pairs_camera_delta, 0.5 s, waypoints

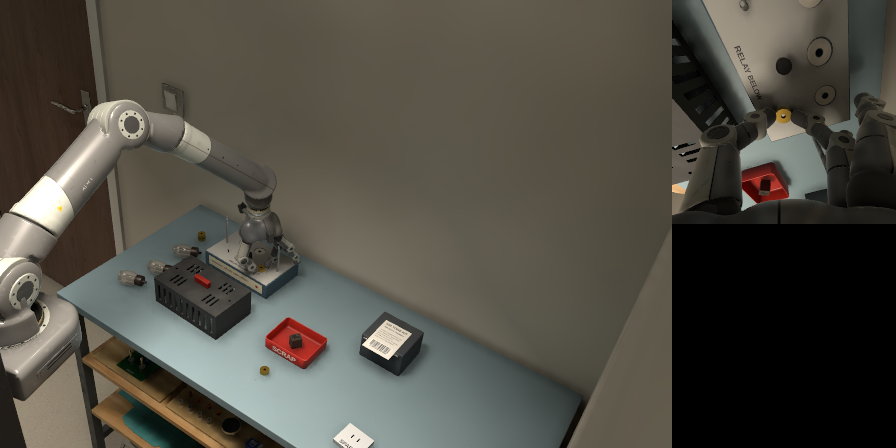R -206 111 1870, -4 79 61, 83 -31 45, 19, tips 0 -23 175, 30 99 175, 0 19 177, -30 95 176. Base. Camera 1272, 9 -81 -58

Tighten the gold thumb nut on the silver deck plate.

position x=+0 y=+0 z=+1 rotation rx=+4.2 ry=-37.3 rz=-26.8 grip=+8 thumb thumb_x=+0 thumb_y=-4 thumb_z=+0 index index_x=+0 index_y=+2 index_z=-1 middle middle_x=+0 middle_y=+4 middle_z=+0 ring ring_x=+0 ring_y=+2 ring_z=-1 | base forward=+0 left=+0 turn_left=-0.1
